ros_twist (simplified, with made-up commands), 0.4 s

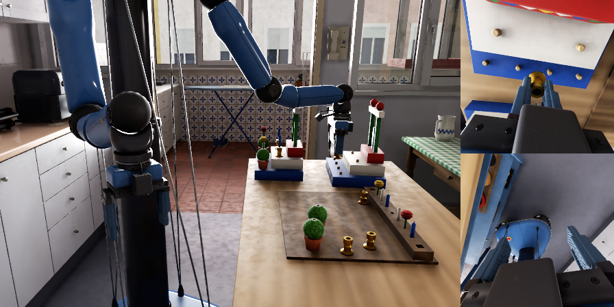R 480 -215 166, 0 0 -100, 0 -100 0, 94. L 202 712 112, 0 -1 -100, 72 -70 1, 21. Base. Camera 1123 -431 495, -80 54 -27, 56 83 0

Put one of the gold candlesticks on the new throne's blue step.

right_twist: {linear: {x: 0.000, y: 0.000, z: 0.000}, angular: {x: 0.00, y: 0.00, z: 0.00}}
right_gripper: {position: 0.094}
left_twist: {linear: {x: -0.063, y: 0.063, z: -0.031}, angular: {x: 0.02, y: 0.00, z: 0.05}}
left_gripper: {position: 0.000}
cmd_vel: {linear: {x: 0.000, y: 0.000}, angular: {z: 0.000}}
